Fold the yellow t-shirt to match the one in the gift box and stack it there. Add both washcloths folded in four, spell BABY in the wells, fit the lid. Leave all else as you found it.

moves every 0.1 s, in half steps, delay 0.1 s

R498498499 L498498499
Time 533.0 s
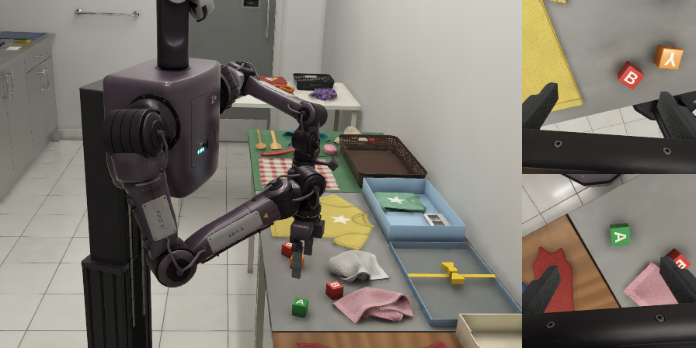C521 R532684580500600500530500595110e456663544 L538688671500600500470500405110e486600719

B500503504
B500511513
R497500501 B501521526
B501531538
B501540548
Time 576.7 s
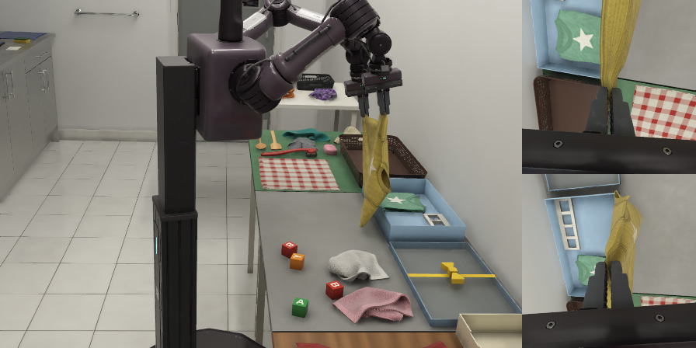C521 R600619703520598501402521494005e556539634 L597639763521598501402521494003e516556795

hold
hold
hold
hold
hold
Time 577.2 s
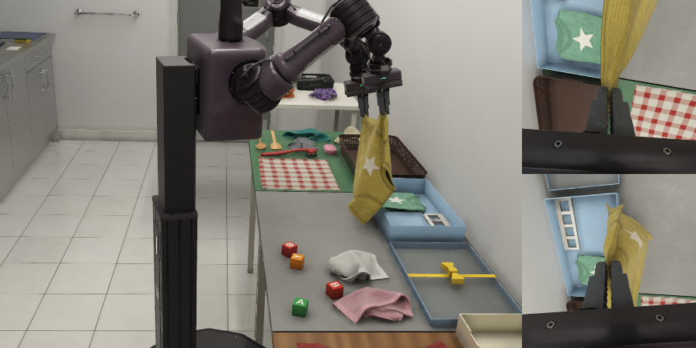C521 R600619703520598501402520494005e556539634 L596639763521598501402521494003e516556795

hold
hold
hold
hold
hold
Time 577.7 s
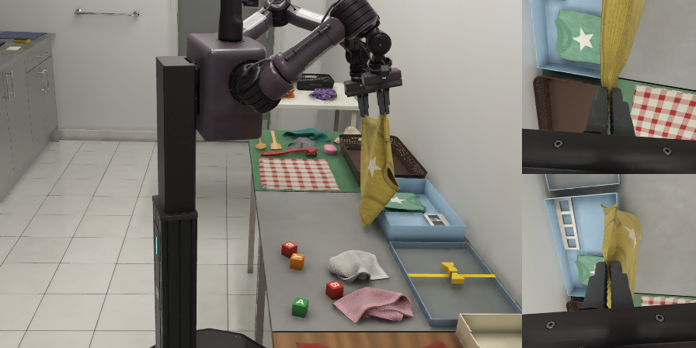C521 R600619703520598501402521494005e556539634 L596639763521598501402521494003e516556795

hold
hold
hold
hold
hold
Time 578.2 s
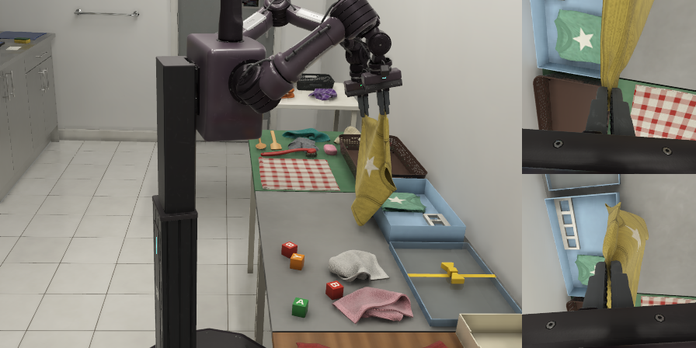C521 R600619703520598501402521494005e556539634 L596639763521598501402521494003e516556795

hold
hold
hold
hold
hold
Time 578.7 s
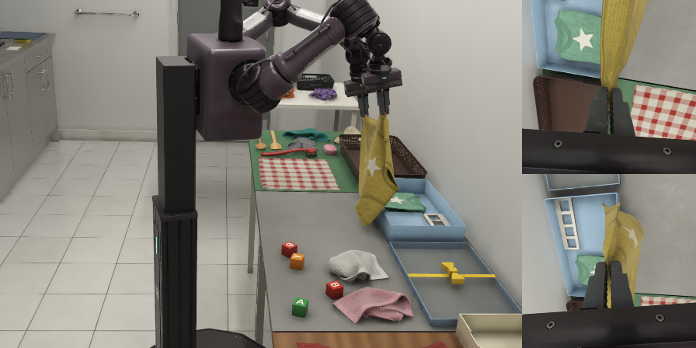C521 R600619703520598501402521494005e556539634 L596639763521598501402521494003e516556795

hold
hold
hold
hold
hold
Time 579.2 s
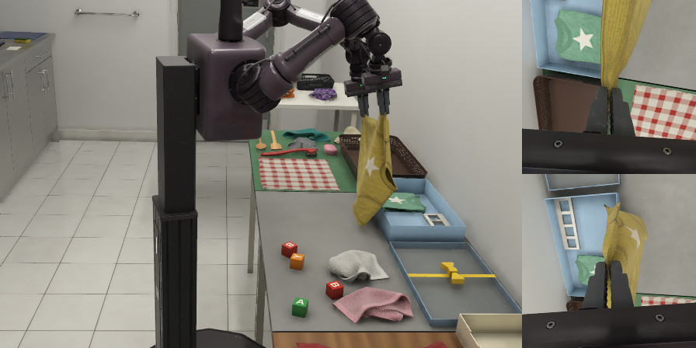C521 R600619703520598501402521494005e556539634 L596639763521598501402521494003e516556795

hold
hold
hold
hold
hold
R506500502 L506500502
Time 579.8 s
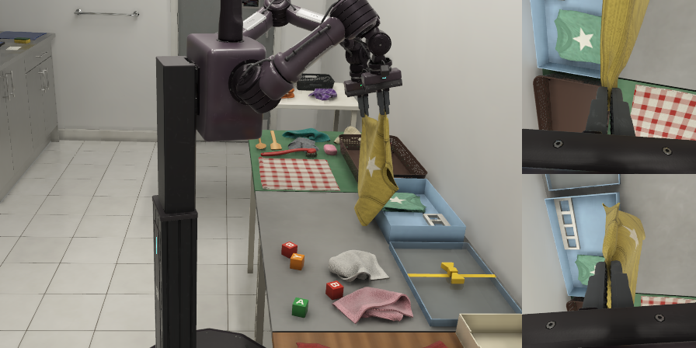C521 R600619703520598501402521494005e556539634 L596639763521598501402521494003e516556795

R515502506 L515502506
R519504508 L519504508
R519506506 L519506508
R517504507 L517504505
R517502507501500498500 L517502505
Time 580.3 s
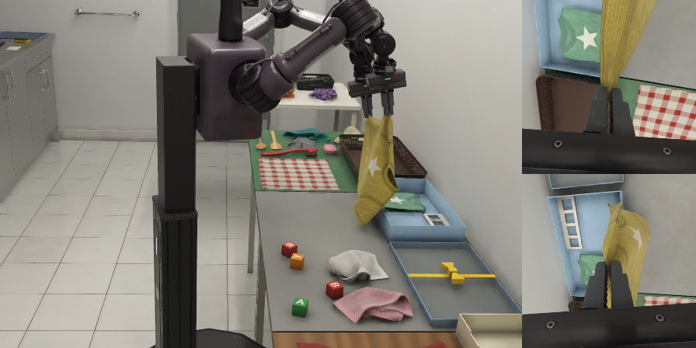C521 R605621705520598501402520494005e558541637 L601640765521598501402521494003e519557793

R517502507 L517502507
R513504505 L515504506503502499500
R504510502 L504508502
R492514499 L492514499500500500500
R486516498 L486516498
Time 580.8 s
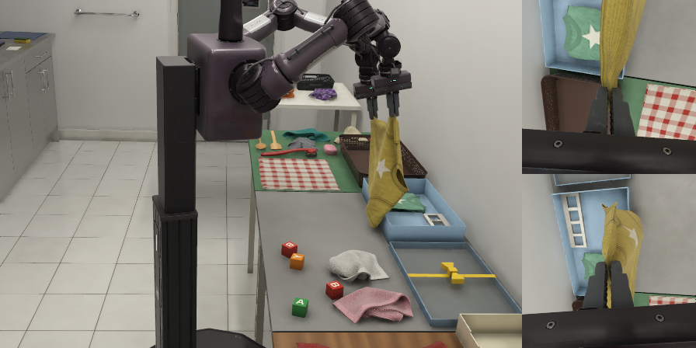C521 R608622706521598501402521494005e559542639 L605642766521598502402521495003e521558791

R484516498 L483516499
R479516498 L477516499
R471514497 L471516497
R468514498 L468514498
R468514498e500500500 L468512498
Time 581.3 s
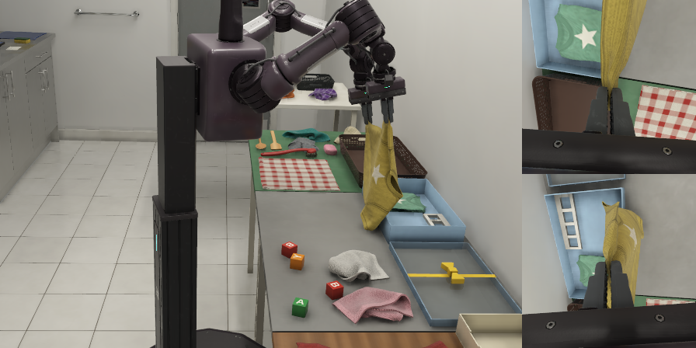C521 R604627706521598501402521494005e560543637 L600647766521598501402521495003e519560795

R468514498 L469512496
R469512496 L471514497
R469514496 L470514499
R469516496 L468516498e492502510
R465524496 L465522496
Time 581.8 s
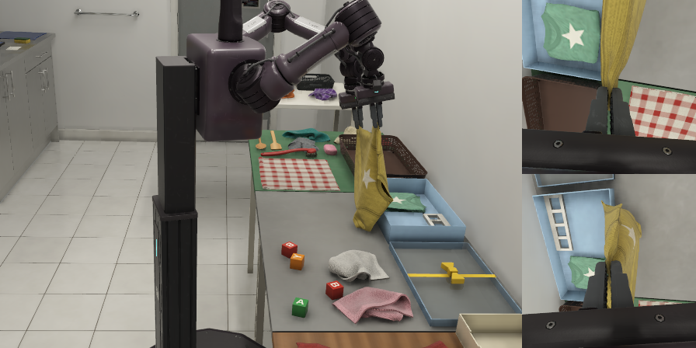C521 R596631706521598501402521495005e560543635 L592651766521598501402521495003e515561800

R460530497 L460530497
R458534498 L458536498
R460534499 L460536499
R460534497 L460534497
R459534494 L458534496
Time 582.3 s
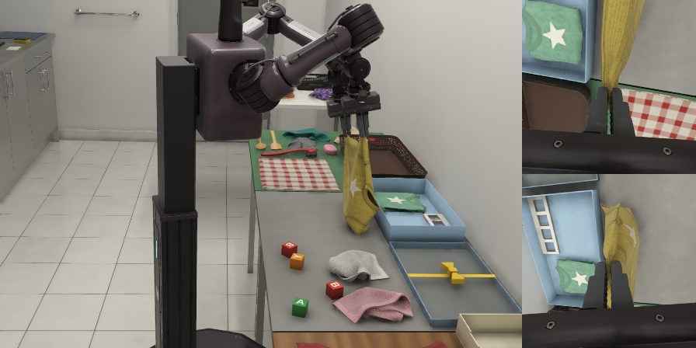C521 R585641705521598501402521494005e562547635 L581660765521598501402521495003e511565806

R459536494e506510511 L459534494
R462532497 L463532496e494510508
R475518498 L475520498
hold
hold
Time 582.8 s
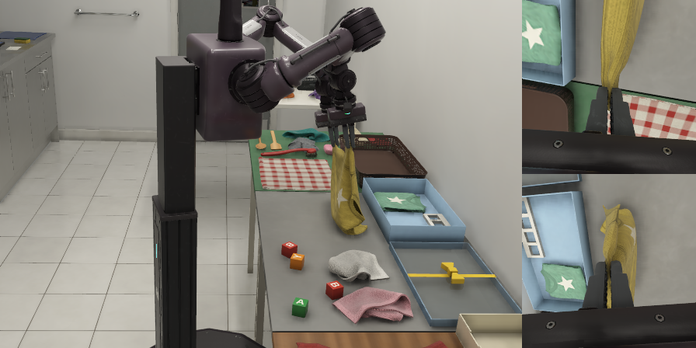C521 R576648705521598501402521494005e563548637 L573668765521598501402521495003e508567808

L499498497
hold
hold
R497500497
hold
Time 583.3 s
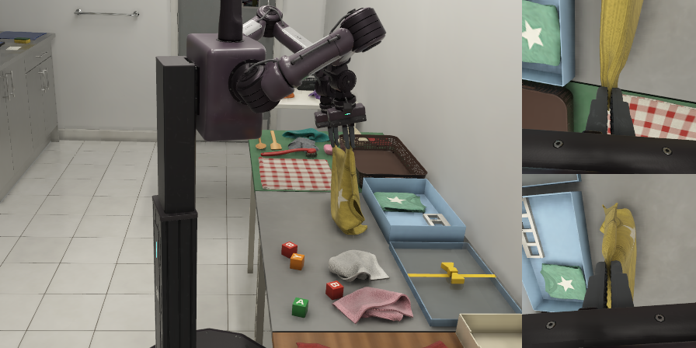C521 R577648705521598501402521494005e563548637 L573668765521598501402521495003e509567808

R499500497
hold
hold
hold
hold
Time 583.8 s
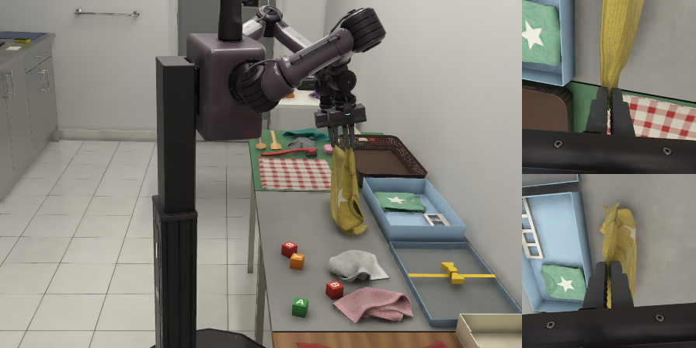C521 R577648704521598501402521494005e563548637 L573668765521598501402521495003e509567808

R482514497 L481514499
R465528496 L465530496
R458534498 L458536496e491530516
R458534498 L458534496e487540521
R458536496 L458534496
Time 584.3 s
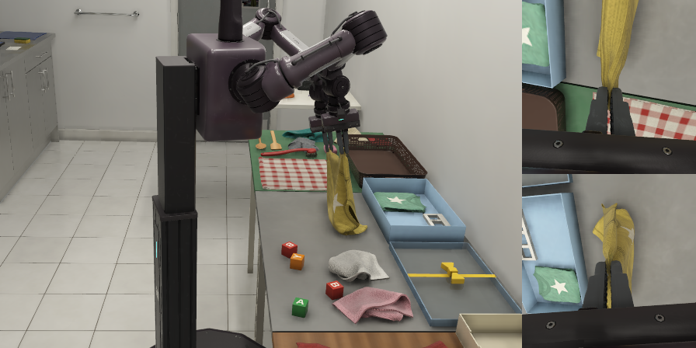C521 R571654704521598501402521494005e565550639 L568673764521598501402521495003e507571810

R458536496 L460536497
R461534495501500503500 L460534497501500503500
R461534495500500504500 L460534497
R461534495 L461534495498502504500
R461534495498500504500e508518529 L461534495498502504500e491536511
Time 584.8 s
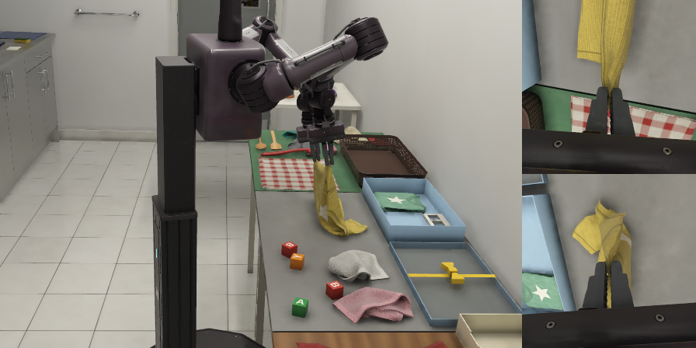C521 R560663703520598501402520494005e568555644 L557683764520598502402520495003e504578814

R460534497500500504500e506518526 L460534497500500504500e492536510
R460534497500500504500 L460534497500500504500
R461534495500500504500 L461534495500500504500
R461534495500500504500 L461534495e493528506
R461534495500500504500 L463534496500500504500e488538508
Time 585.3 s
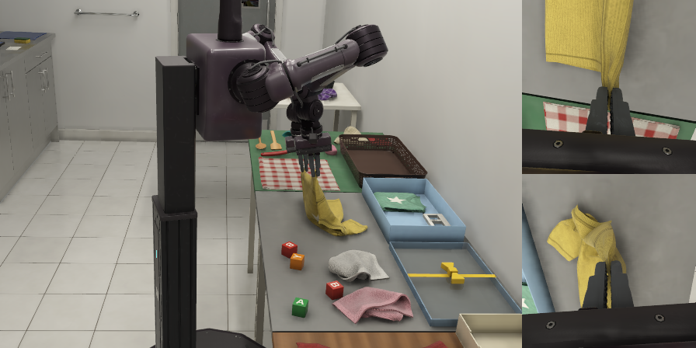C521 R549674703516599501401516494005e570562653 L546694763516599501401516495003e501587817

R461534495 L462534497
R460534497500500504500 L462534497500500504500
R460534497 L460534497e488530504
R463534496500502504500 L461532495498500504500e481534505
R463534496 L461532495498500504500e485526505
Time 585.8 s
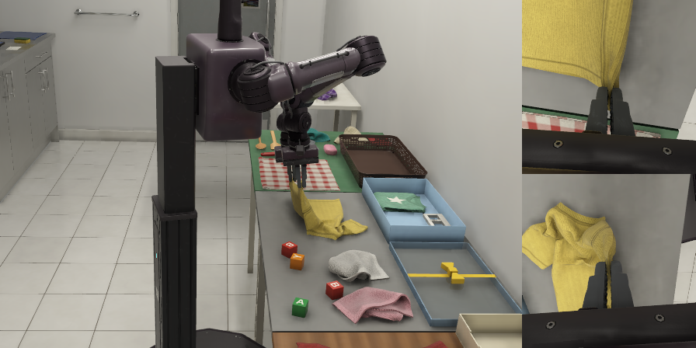C521 R540683702512599501401512494005e571569660 L536703763512599501401512495003e498594818

R469526496500500506500 L469526496500502506500e499518497
R476516496499498508500 L476516496501502509500
R478514495501500509500 L480512496501500509500
R478514495501500509500 L480514496501500509500
R480514496501500509500 L478514495500500511500
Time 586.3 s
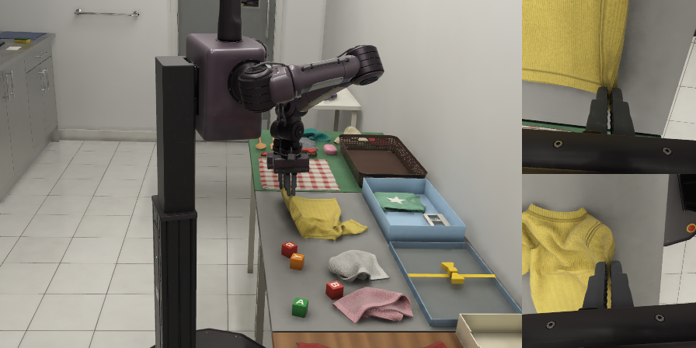C521 R532690702506600500400506494005e572576664 L529710762506600501400506495003e497599818

R480512496499500508500 L479512498499500508500
R486508497500500506500 L487506499500500504500
L494502498
hold
L499498497
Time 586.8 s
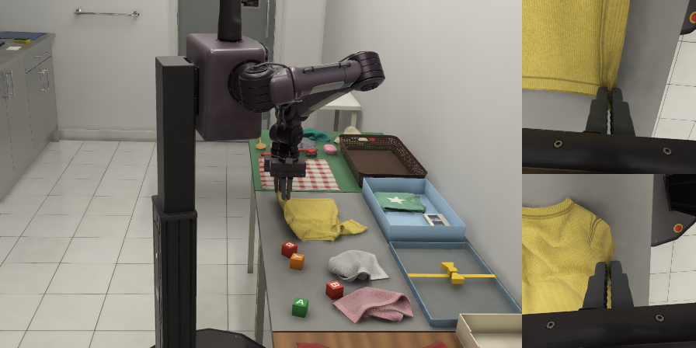C521 R528693702500600500400500494005e573579663 L525712762500600500400500495003e498600817

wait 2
R498498499
hold
Re503512493
Re509536478
Re514556467
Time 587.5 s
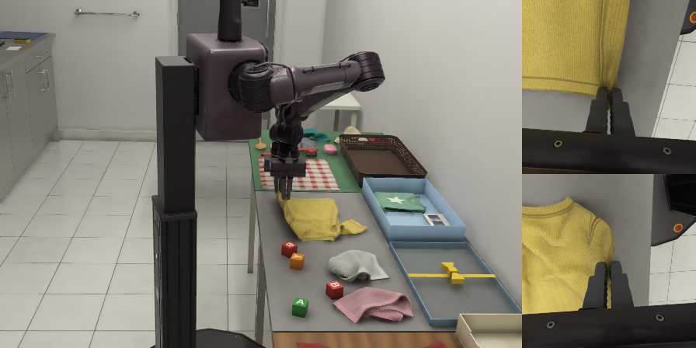C521 R528693702500600500400500494005e573580662 L525712762500600500400500495003e498600817

Re511562461
Re506564464
Re500566468
R490504498 L496500498
R478512495e496508516 L492504499
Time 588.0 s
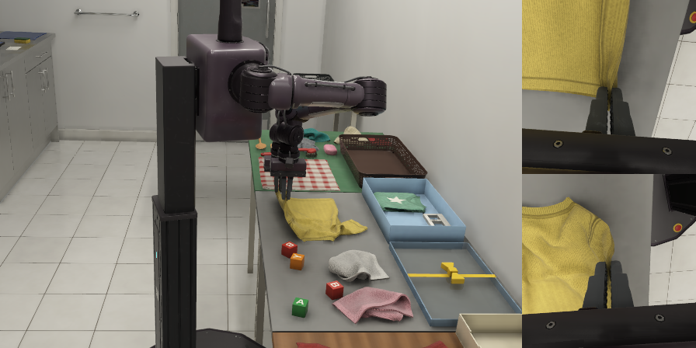C521 R528693702500600500400500494005e575596653 L525712762500600500400500495003e498600817

R472516495e494496530 L490506498
R469518496 L488506497
R467518495 L490506498499500502500
R468518493 L490506498
R470518494 L490506498e488512502
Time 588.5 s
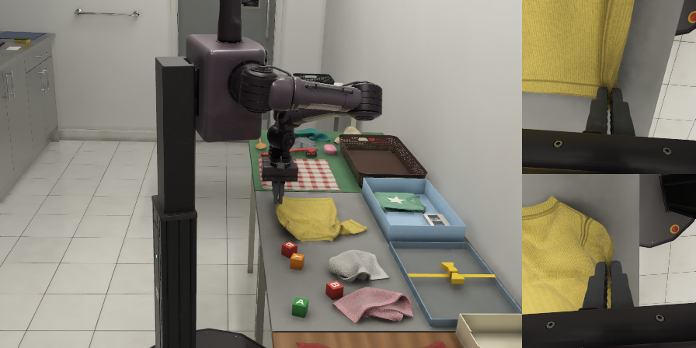C521 R521697701500600500400500494005e574600659 L523714762500600500400500495003e497602818

R469516496 L491506496e486516503
R469518496 L493506497
R476520495 L493504497
R480520496 L494502498
R480520496 L494504498
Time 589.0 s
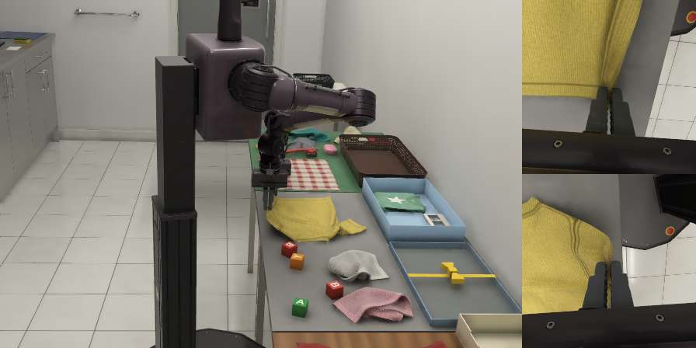C521 R513703700500600500400500494005e571607665 L520716762500600500400500495003e495604818

R478520495e488528508 L494504498
R478520495e486542497 L493504497
R478520495e486550488 L493504497
R478520495e483552484 L493502497
R481522494e482542491 L494502498
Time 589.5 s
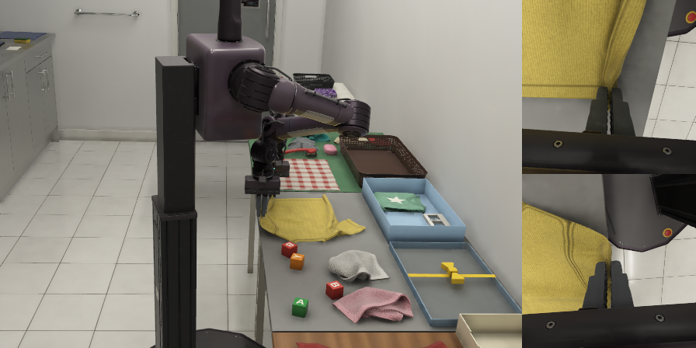C521 R508708700500600500400500494005e568615665 L519717762500600500400500495003e495605818

R480522496 L495504496
R480520496 L494504498
R478520495 L494504498
R482514497
L497500497
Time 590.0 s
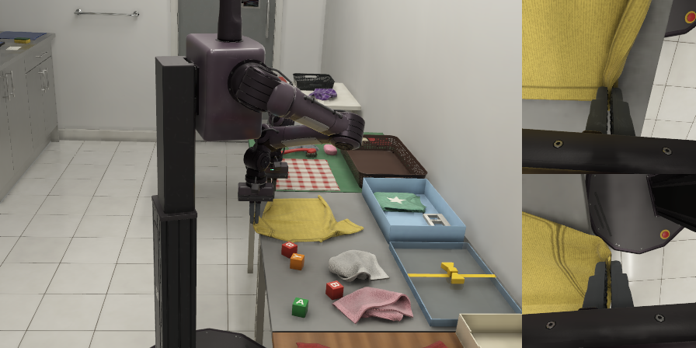C521 R503714699500600500400500494005e565623665 L518719762500600500400500495003e494606818

hold
R499500497
hold
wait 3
R507488499499500502500 L498496499500500504500
R515478500498500504500 L498494499499500508500
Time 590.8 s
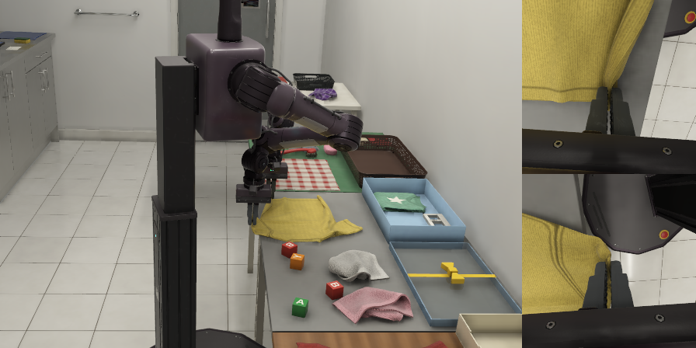C521 R502715699500600500400500494005e564624666 L518719761500600500400500495003e494606818

R520474499500500506500 L501492498499500508500
R519476501500502506500 L501492498501500509500
R515476500500502504500 L501492498501500509500
R517474501500500504500 L499492497501500509500
R517474501500500506500 L496492498500500511500
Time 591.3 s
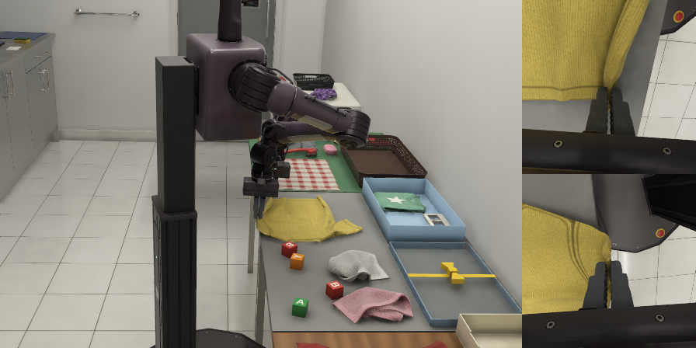C521 R507708700495600500400495495005e569618659 L518717762491600500401491495003e498605816

R517476501500500506500 L498494499498500510500
R520482499500500506500 L501496498498500510500
R522488500499500508500 L499496497500500511500
R522492500501500509500 L501496498501500513500
R522492498501500509500 L501496498501502513500
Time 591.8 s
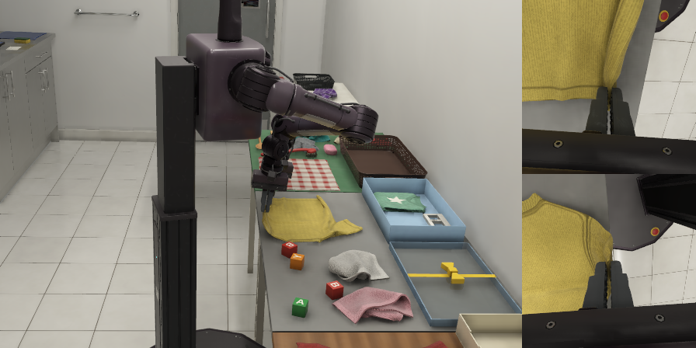C521 R512703700489599499401489495005e572614654 L518716762483598499402483494003e501605815

R524490499499500508500 L501496498499500513500
R523490501499500508500 L501496498499500513500
R522492500500500511500 L501496498499500513500
R522492500500500511500 L501496498499500513500
R523490501501500509500 L501496498499500513500
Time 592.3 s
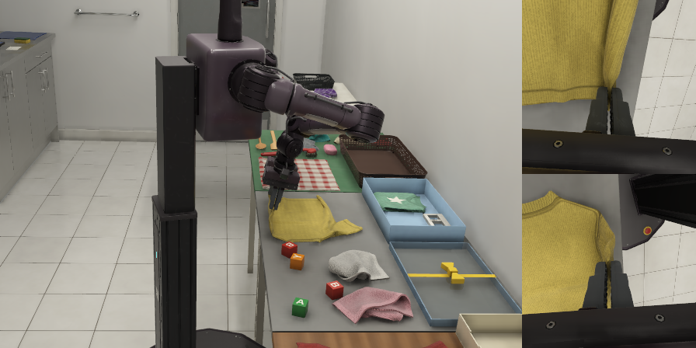C521 R520701701479598498402479495004e573610644 L519715762470595498405470495003e507606811

R523490501501500509500 L501496498501500513500
R522498498499500508500e504486484 L501498498501500513500
R522506498499500508500 L501500498499500513500
R523508501501500509500 L500500500499500513500
R523508501501500509500 L501500498499500513500
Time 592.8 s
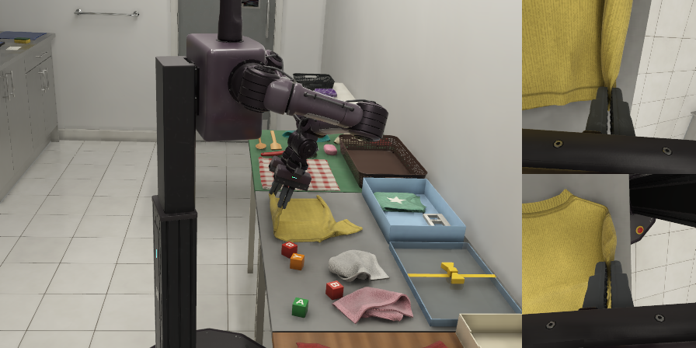C521 R526701701471596498405471495004e574608640 L519715762458591498409458495003e512607807

R522508498499500508500 L501500498499500513500e526498478
R522508498499502508500 L501500498500500511500
R522508500501502509500 L501500498500500511500e527496476
R523508501501500509500 L501500498499500513500
R523508501499500508500 L503500499499500513500
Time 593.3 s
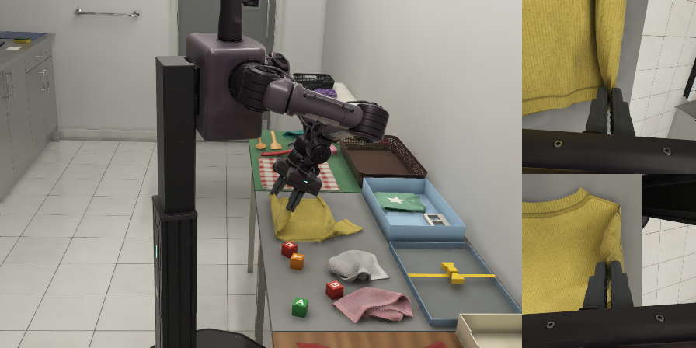C521 R533703702463593498407463496004e574608638 L520715762448585497415448495003e518607802

R522508500499500508500 L501500498500500511500
R520514499501500509500 L500502500499500508500
R515520500500500506500 L500502500500500506500
R513522499500500506500 L501502498500500504500
R513522499500500506500 L503504499500500504500
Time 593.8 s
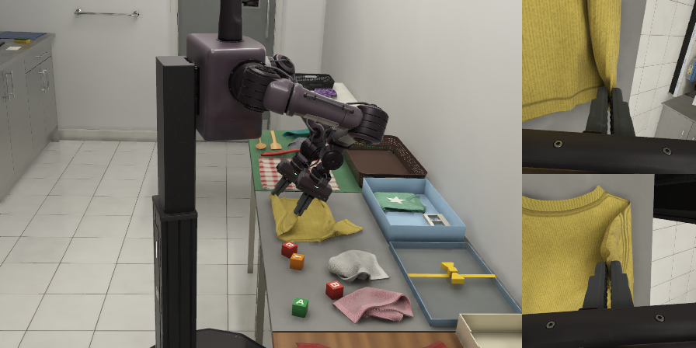C521 R538707702456590497410456496004e574610639 L521716762442581496419442496003e521609799

R515522500500500504500 L501504498500500506500
R515522500500500504500 L501504498
R513522499500500506500 L500502500500500504500e516498481
R513522499500500506500 L500502500500500504500e520494478
R515522500500500506500 L503502499500500504500e518498477
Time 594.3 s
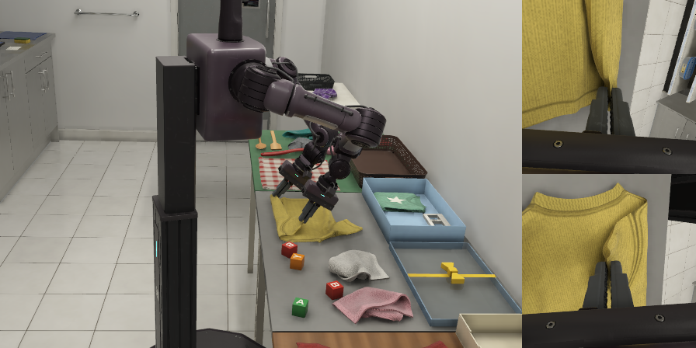C521 R543713702451587497413451496004e573613641 L522717762438578496422438496003e523610795

R513522499500500504500 L503504499e514500482
R507512499501500503500 L501502498499500502500
hold
hold
hold
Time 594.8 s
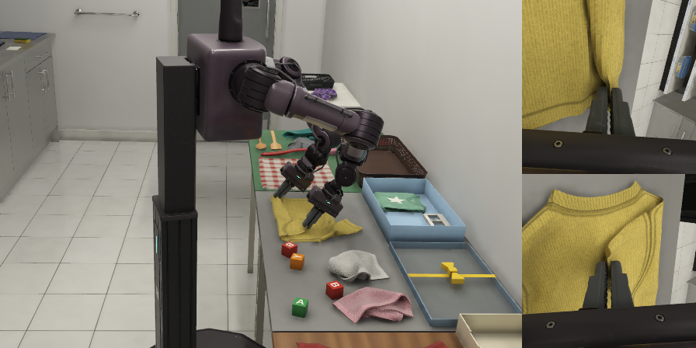C521 R546717702447585497415447496004e572615644 L523718762436577496423436496003e526609792

hold
hold
L497498501
R498500499
hold
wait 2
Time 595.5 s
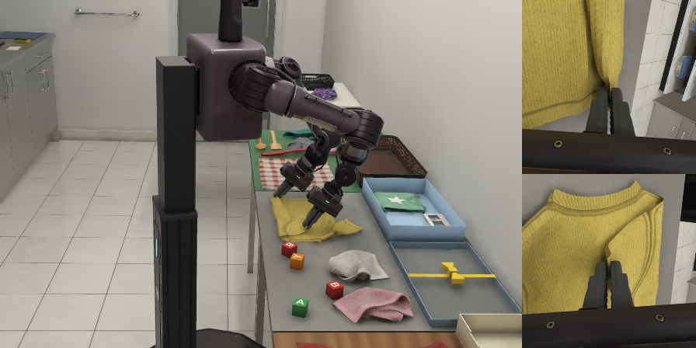C521 R546717702448585497415447496004e572615644 L522718762436577496423436496003e526609792

R504500500 L506498500
R508500501 L515498500
R511502500499500502500 L517498501501502503500
R509502499 L515498500
L507498499500500500500
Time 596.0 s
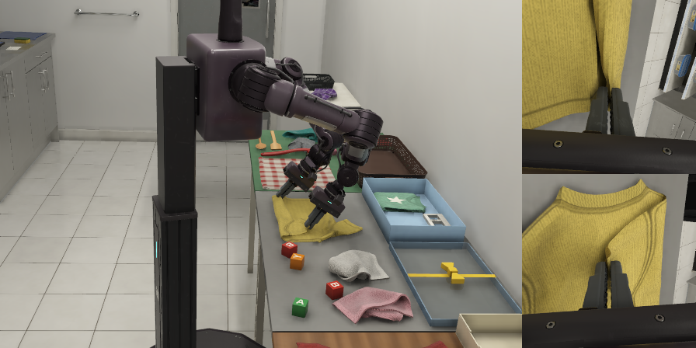C521 R548718703447585497415447496004e572615645 L526718762435576497424435496003e527609790

hold
R498498499 L498498499
hold
R498498499500498500512 L498498499500500500513
hold
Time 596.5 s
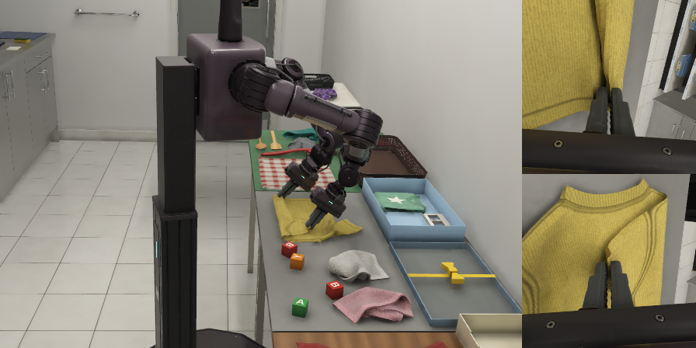C521 R548718703447585497415447496004e572615646 L527718762436576497424436496003e528610789

R499498497501500498500
R503492497 L503492499
R509484499500500500513 L509486499
R511482500 L513484499
R511482500 L513484499
